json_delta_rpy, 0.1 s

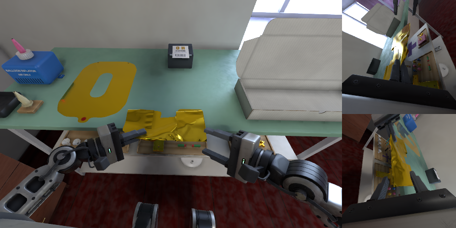R 327 -79 35, 53 76 -37, 53 5 84, 58. L 351 126 8, 58 -79 -20, -34 -2 -94, 2. Base. Camera 116 8 405, 63 7 -77, 10 -99 0

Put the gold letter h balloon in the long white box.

{"right": {"position": {"x": -3.6, "y": 5.8, "z": -10.8}, "rotation": {"roll": 0.1, "pitch": -3.6, "yaw": 0.0}, "grip": 0.56}, "left": {"grip": 0.00}}
